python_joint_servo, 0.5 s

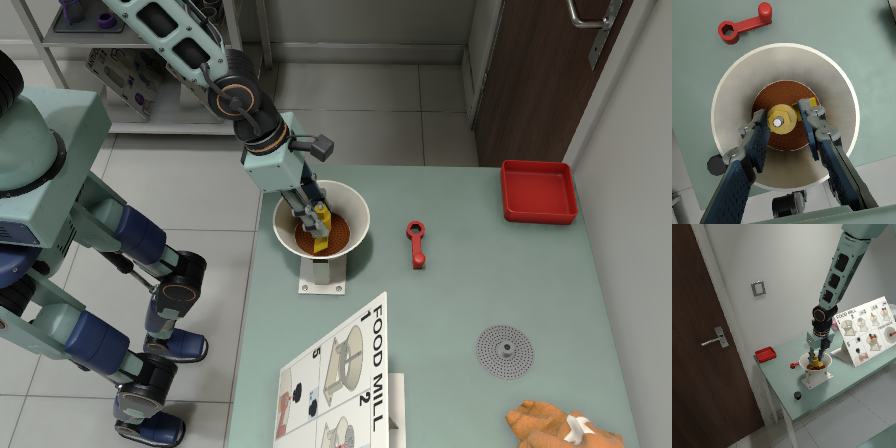R joints 9 22 11 128 -22 11 21, 497 11 130, 34 1 -94, 2 -100 0, 35. Torso joints 382. Camera 614 -530 888, -9 57 -82, 99 14 -2
arm.servo_j([0.153, 0.387, 0.198, 2.234, -0.385, 0.188, 0.362])
arm.gripper.move(0.035)
torso.move(0.382)

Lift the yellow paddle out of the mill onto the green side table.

arm.servo_j([0.156, 0.388, 0.200, 2.233, -0.384, 0.189, 0.360])
arm.gripper.move(0.001)
